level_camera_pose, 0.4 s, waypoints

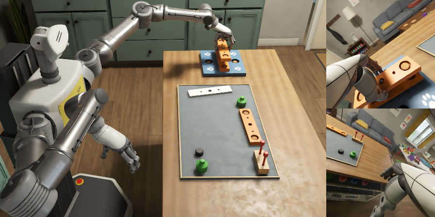R -161 857 777, 0 100 0, 91 0 -41, 104, tips 9 -10 133, 25 112 135, 7 113 135, -11 113 131. L 314 945 1673, 2 100 -1, -100 2 -1, 47, tips 13 -19 134, 26 -82 135, 7 -82 135, -11 -47 60. Base. Camera 1052, -1 63 77, 100 2 0
R460714444500600500591500459104t500500500i500500500m500500500r500500500 L579736668502600499400502499047t500500500i500500500m500500500r500500500 B500500500

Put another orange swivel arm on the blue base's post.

L579746668502600500400502499032t501480496i499509498m500511497
